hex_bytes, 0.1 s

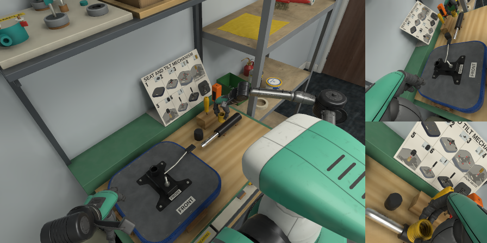R 134 813 876, 2 100 -1, -65 1 76, 28, tips 15 23 124, 24 66 126, 6 66 125, -10 43 56, -22 42 51. L -223 609 272, 0 100 1, -2 1 -100, 96, tips 15 12 123, 21 -106 124, 4 -106 125, -13 -107 122, -28 -104 102. Base. Camera 1027, -5 69 72, 100 8 0

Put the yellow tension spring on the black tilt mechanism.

9277DD7DD7FE80178ADC7800800800800800800800800800800800800800800800800800800800800800000800800800800800800800800800800800800800800800800800800
